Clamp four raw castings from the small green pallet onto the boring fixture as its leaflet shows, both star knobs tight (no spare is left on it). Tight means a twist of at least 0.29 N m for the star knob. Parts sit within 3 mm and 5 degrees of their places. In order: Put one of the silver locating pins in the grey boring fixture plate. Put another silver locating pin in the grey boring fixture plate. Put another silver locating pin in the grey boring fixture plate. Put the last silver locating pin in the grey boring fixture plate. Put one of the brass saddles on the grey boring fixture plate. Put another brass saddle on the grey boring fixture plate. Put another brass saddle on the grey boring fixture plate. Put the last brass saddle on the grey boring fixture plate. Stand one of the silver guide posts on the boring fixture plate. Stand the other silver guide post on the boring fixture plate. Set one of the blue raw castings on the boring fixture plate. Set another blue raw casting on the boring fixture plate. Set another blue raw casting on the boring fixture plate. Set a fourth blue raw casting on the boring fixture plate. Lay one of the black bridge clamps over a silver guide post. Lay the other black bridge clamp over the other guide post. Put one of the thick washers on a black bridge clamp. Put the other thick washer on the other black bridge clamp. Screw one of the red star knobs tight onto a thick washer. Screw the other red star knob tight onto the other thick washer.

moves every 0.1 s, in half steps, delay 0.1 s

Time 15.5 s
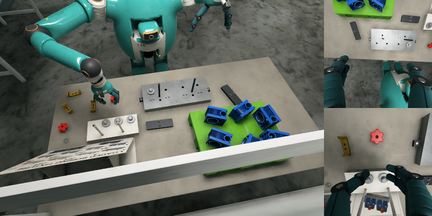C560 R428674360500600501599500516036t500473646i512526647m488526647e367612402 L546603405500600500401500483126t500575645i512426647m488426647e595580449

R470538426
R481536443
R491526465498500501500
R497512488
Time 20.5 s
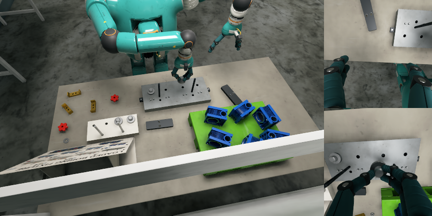C560 R522671395499600500599501517011t500486644i512515647m488512646e449612394 L579649427500600499401500483126t500575645i512426647m488426647e608588496

R511560512 L500500500
R502532503
R501510502t500530483i500471485
hold
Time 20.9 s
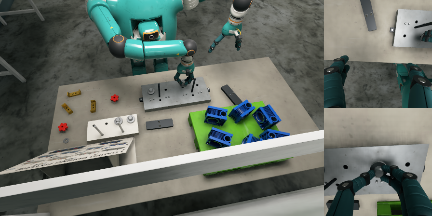C560 R525684399499600500599501517011t500486644i512515647m488512646e452620395 L579649427500600499401500483126t500575645i512426647m488426647e608588496

hold
R499506498
R499512498
R499514498
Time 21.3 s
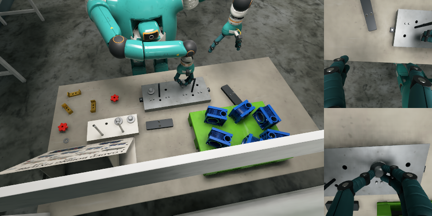C560 R525685399499600500599501517011t500486644i512515647m488512646e452620395 L579649427500600499401500483126t500575645i512426647m488426647e608588496

R500514500
R500518500
R500522500
R500514500
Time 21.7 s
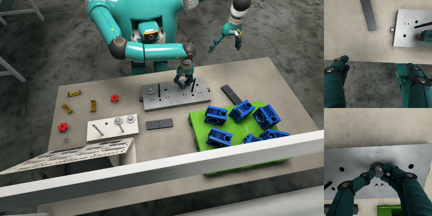C560 R525689399499600500599501517011t500486644i512515647m488512646e452623396 L579649427500600499401500483126t500575645i512426647m488426647e608588496

hold
hold
Rt500523488i500478490m500483492
Rt500508497i500492498m500494498
R500500500t500499500i500501500m500501500
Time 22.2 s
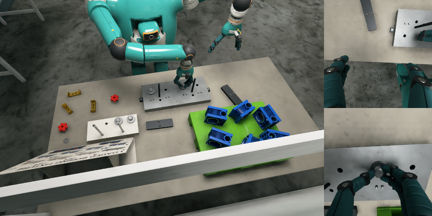C560 R525690399499600500599501517011t500485645i512515646m488512646e452624396 L579649427500600500401500483126t500575645i512426647m488426647e608588496

Rt500498500i500502500m500502500
Rt500498500i500503500m500503500
Rt500497500i500504500m500504500
Rt500493500i500508500m500510500
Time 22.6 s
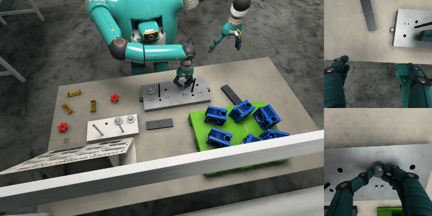C560 R525690399499600500599501517017t500482645i512517646m488515646e452624396 L579649427500600500401500483126t500575645i512426647m488426647e608588496

Ri500508500m500511500
Ri500508500m500507500
R500496500t500496500i500508500m500504500
R500476500i500503500
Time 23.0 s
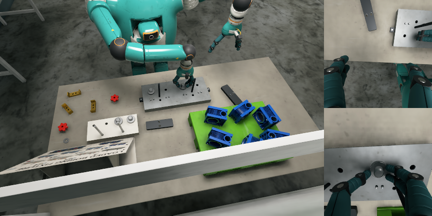C560 R525690399499600500599501517033t500475645i512526646m488524646e452624396 L579649427500600499401500483126t500575645i512426647m488426647e608588496

R499452498i500499500
R492426496e492452491
R483408490
R465404477
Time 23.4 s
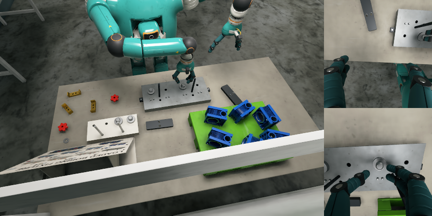C560 R524678398499600500599501517036t500473645i512527646m488526646e451618395 L579649427500600499401500483126t500575645i512426647m488426647e608588496

R447416468
R428434457
R416454451
R410474445e413484482
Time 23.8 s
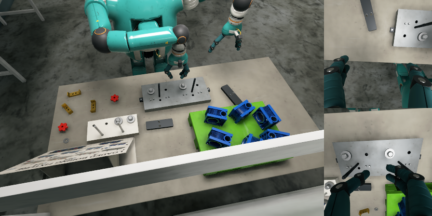C560 R511661390500600499599500517036t500473645i512526646m488526646e440608390 L579649427500600499401500483126t500575645i512426647m488426647e608588496

R409488443
R406498443
R406506443
R406512443
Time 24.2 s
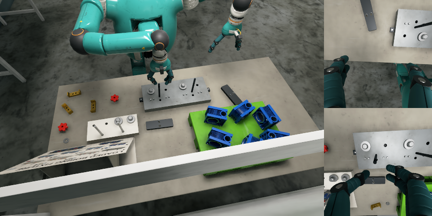C560 R491659378500600500599500517036t500473645i512526646m488526646e420607387 L579649427500600499401500483126t500575645i512426647m488426647e608588496

R407518444
R408522446e423506508
R409524443
R409526443500502500500
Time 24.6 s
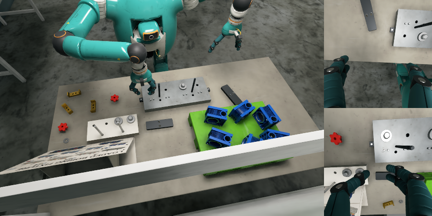C560 R471663366500600500599500517036t500473645i512526646m488526646e402609387 L579649427500600499401500483126t500575645i512426647m488426647e608589496

R410528445
R411534447
R411538447
R416548451
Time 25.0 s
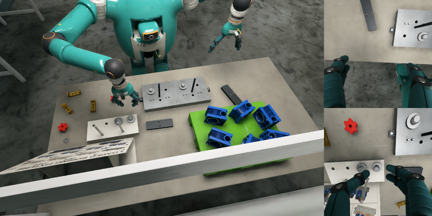C560 R451670354500600500599500516036t500473645i512526646m488526646e389612391 L579649427500600499401500483126t500575645i512426647m488426647e608589496

R427556455
R448558470e482518510
R470550481498500501500
R489528491
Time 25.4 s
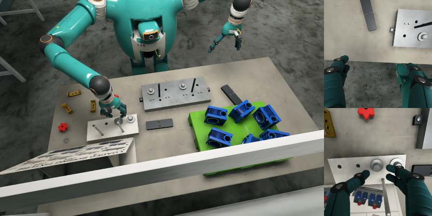C560 R437681346500600500599500516036t500473645i512526646m488526646e382617393 L579649427500600499401500483126t500575645i512426647m488426647e608589496

R497512499
hold
hold
R503516501
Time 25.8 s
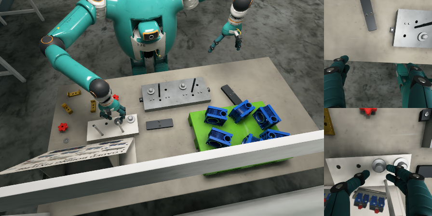C560 R436684345500600500599501516036t500473645i512526646m488526646e381618394 L579649427500600499401500483126t500575645i512426647m488426647e608588496

R503530501t500504500i500497500m500497500
R500534500i500496500
R499528498t500504500i500496500m500496500
R500518500t500504500i500496500m500496500
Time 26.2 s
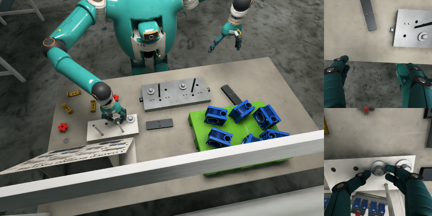C560 R437689345499600500599501516030t500476645i512523646m488523646e382621394 L579649427500600500401500483126t500575645i512426647m488426647e608588496

Rt500504500i500496500
Rt500504500i500496500m500496500
Rt500504500i500496500
Rt500504500i500496500m500497500
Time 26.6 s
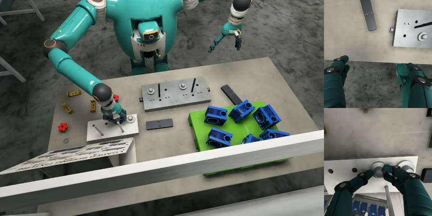C560 R437691345499600500599501516021t500481645i512519646m488519646e382622394 L579649427500600499401500483126t500575645i512426647m488426647e608588496

Rt500504500i500496500m500496500
Rt500502500i500496500
Rt500499500i500501500m500496500
Rt500507498i500495499m500497499
Rt500520491i500486494m500487495
Rt500525488i500481492m500483493
Rm500483493
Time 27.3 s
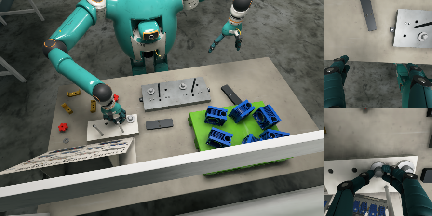C560 R437691345499600500599501516014t500484645i512516646m488516646e382622394 L579649427500600499401500483126t500575645i512426647m488426647e608588496

Rt500524488i500480492m500482492
hold
Rt500524487i500479491m500481492
Rt500525487
Rt500525486i500478490m500480491
Rt500526486
Rm500479491
Rt500527485i500477489m500478490
Rt500528484i500476489
R500496500 L500500500501498497500
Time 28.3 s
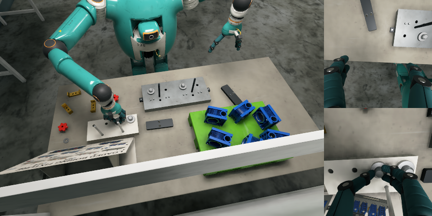C560 R437691345499600500599501516012t500486645i512515646m488515646e382622394 L579649427500600499401500483126t500575645i512426647m488426647e608588496

R500480500t500529483i500475488m500477489
R500462500 L500500500500500500500
R501450502t500530483i500474488m500476489
R504444509t500530482i500474487m500476488
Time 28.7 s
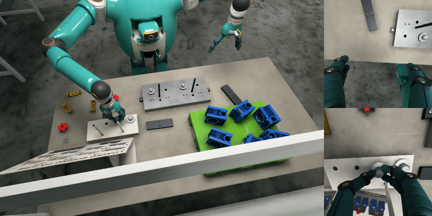C560 R437685345500600500599500516012t500486644i512515646m488515646e382620394 L579649427501600500402501483126t500575645i512426647m488426647e608588496

R514440532 L500500500
R525442558
R535454577e487470506
R542466587
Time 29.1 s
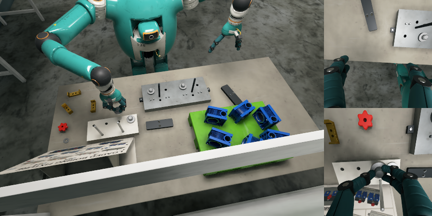C560 R440673354499600499599501516012t500486644i512515646m488515646e379615395 L579649427501600500402501482126t500575645i512426647m488426647e608588496

R552480591
R556486587
R561490587
R564494585
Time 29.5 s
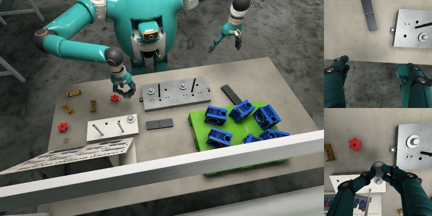C560 R451669373499600499599501516012t500486644i512515646m488515646e380611394 L579649427501600500402501482126t500575645i512426647m488426647e608589496

R571498580
R576500574502500499500e565500475
R582502568e578500476
R586504560e589504478
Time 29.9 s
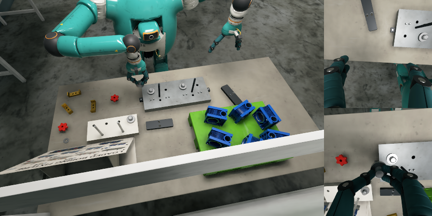C560 R467669390499600499599501516012t500486644i512515646m488515646e392612390 L579649427501600500402501482126t500575645i512426647m488426647e608589496

R591506552e597506483
R595508547
R599508539
R601508531
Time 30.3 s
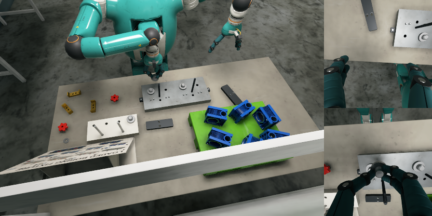C560 R487671402499600499599501516012t500486644i512515646m488515646e413613386 L579649427501600500402501482126t500575645i512426647m488426647e608589495

R601510524
R603510517
R605512509
R605514502
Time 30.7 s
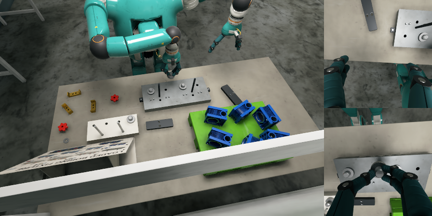C560 R510673406499600500599501516012t500486644i512515646m488515646e436615389 L579649427501600500402501482126t500575645i512426647m488426647e608589496

R603516496
R603516491
R601520485e592504554
R594526482e587506562
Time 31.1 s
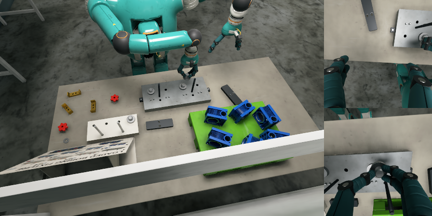C560 R532677405499600500599501516012t500486644i512515646m488515646e457617398 L579649427501600500402501482126t500575645i512426647m488426647e608589495

R572530485
R547530488
R523518492
R507506496
